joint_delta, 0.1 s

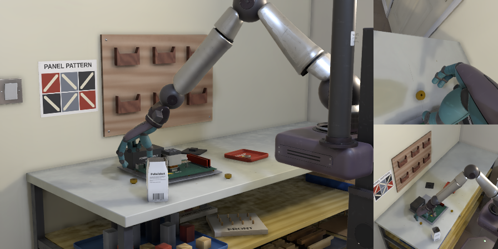R joints -30 47 9 93 -28 4 12, 520 377 63, 5 -5 -100, 67 75 -1, 56, tips 15 11 124, 23 83 125, 6 83 126, -10 41 66, -21 39 60. Torso joints 726. Base. Camera -819 1132 445, 81 -57 -17, -58 -82 0

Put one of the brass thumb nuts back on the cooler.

R514535522483483483475499t500500500i500501500m500500500r500500500l500500500 B500500500
